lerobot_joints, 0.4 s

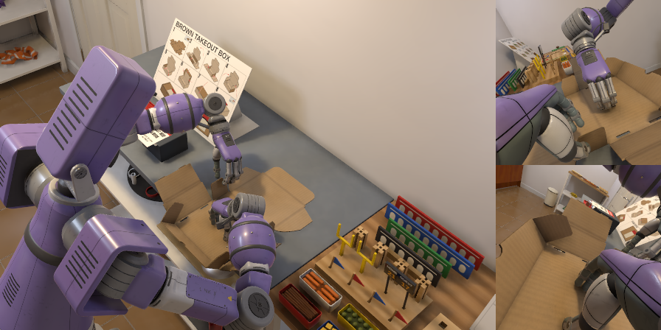R joints 67 34 -59 102 76 -65 -26, 431 -12 18, -7 5 -100, 18 98 3, 52, tips 15 13 124, 21 80 125, 4 80 125, -12 81 122. L joints 85 26 -57 54 105 -90 -63, 530 109 72, -29 -11 -95, -3 99 -11, 25, tips 15 -28 125, 21 -67 125, 4 -68 125, -13 -67 121. Torso joints 469. Base. Camera -172 -847 1272, 46 55 -69, 77 -63 1
{"right_j1.pos": 67.0, "right_j2.pos": 34.2, "right_j3.pos": -58.6, "right_j4.pos": 101.8, "right_j5.pos": 76.3, "right_j6.pos": -65.5, "right_j7.pos": -26.5, "right_grip.pos": 54, "right_thumb_x.pos": 15.0, "right_thumb_y.pos": 13.3, "right_thumb_z.pos": 124.0, "right_index_x.pos": 21.0, "right_index_y.pos": 80.3, "right_index_z.pos": 125.3, "right_middle_x.pos": 4.3, "right_middle_y.pos": 80.3, "right_middle_z.pos": 125.0, "right_ring_x.pos": -12.1, "right_ring_y.pos": 81.3, "right_ring_z.pos": 121.9, "left_j1.pos": 85.3, "left_j2.pos": 26.4, "left_j3.pos": -56.6, "left_j4.pos": 53.9, "left_j5.pos": 105.0, "left_j6.pos": -89.6, "left_j7.pos": -62.5, "left_grip.pos": 26, "left_thumb_x.pos": 14.9, "left_thumb_y.pos": -27.9, "left_thumb_z.pos": 124.6, "left_index_x.pos": 21.0, "left_index_y.pos": -67.5, "left_index_z.pos": 125.1, "left_middle_x.pos": 4.2, "left_middle_y.pos": -67.6, "left_middle_z.pos": 125.0, "left_ring_x.pos": -12.5, "left_ring_y.pos": -67.5, "left_ring_z.pos": 121.5, "t1.pos": 469.5, "forward.pos": 0.0, "left.pos": 0.0, "turn_left.pos": 0.0}

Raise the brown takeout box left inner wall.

{"right_j1.pos": 65.2, "right_j2.pos": 34.1, "right_j3.pos": -58.6, "right_j4.pos": 100.1, "right_j5.pos": 77.2, "right_j6.pos": -63.4, "right_j7.pos": -29.5, "right_grip.pos": 50, "right_thumb_x.pos": 12.0, "right_thumb_y.pos": 16.4, "right_thumb_z.pos": 124.4, "right_index_x.pos": 21.0, "right_index_y.pos": 79.9, "right_index_z.pos": 125.4, "right_middle_x.pos": 4.4, "right_middle_y.pos": 80.3, "right_middle_z.pos": 125.0, "right_ring_x.pos": -12.2, "right_ring_y.pos": 81.2, "right_ring_z.pos": 121.8, "left_j1.pos": 88.0, "left_j2.pos": 16.7, "left_j3.pos": -57.6, "left_j4.pos": 30.9, "left_j5.pos": 105.8, "left_j6.pos": -96.9, "left_j7.pos": -71.8, "left_grip.pos": 13, "left_thumb_x.pos": 15.0, "left_thumb_y.pos": -35.6, "left_thumb_z.pos": 124.6, "left_index_x.pos": 21.0, "left_index_y.pos": -61.3, "left_index_z.pos": 125.1, "left_middle_x.pos": 4.2, "left_middle_y.pos": -61.2, "left_middle_z.pos": 125.1, "left_ring_x.pos": -12.6, "left_ring_y.pos": -59.6, "left_ring_z.pos": 121.5, "t1.pos": 468.7, "forward.pos": 0.0, "left.pos": -0.1, "turn_left.pos": 0.0}
